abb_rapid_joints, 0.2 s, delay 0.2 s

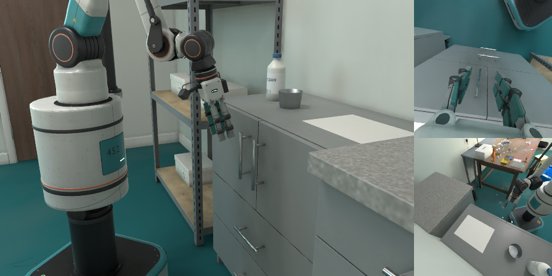R joints 1 28 160 10 79 -42, 509 36 146, 20 17 -97, -64 76 0, 60. Torso joints 24. Camera 891 -924 443, -39 87 -30, 91 40 -2
MoveAbsJ [0.8,27.6,159.5,9.9,78.7,-41.9], vmax, fine, tool0;
g_MoveTo 59.9;
Set_torso [23.7];

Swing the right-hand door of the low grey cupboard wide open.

MoveAbsJ [-1.2,31.1,160.0,9.4,78.4,-39.4], vmax, fine, tool0;
g_MoveTo 48.9;
